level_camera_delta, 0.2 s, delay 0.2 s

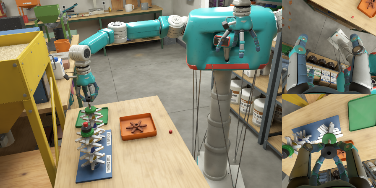R -276 495 961, 1 100 -1, 80 0 59, 30, tips 0 -23 122, 22 0 122, 0 21 123, -21 0 123. L 350 292 893, 0 100 0, -98 0 17, 126, tips 0 73 123, 73 0 123, 0 -73 123, -73 0 123. Base. Camera 1597, -4 46 89, 100 8 0

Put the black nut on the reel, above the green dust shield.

R494510501500500500486t500517492i477500489m500476488r523501489 L500500500 B500500500
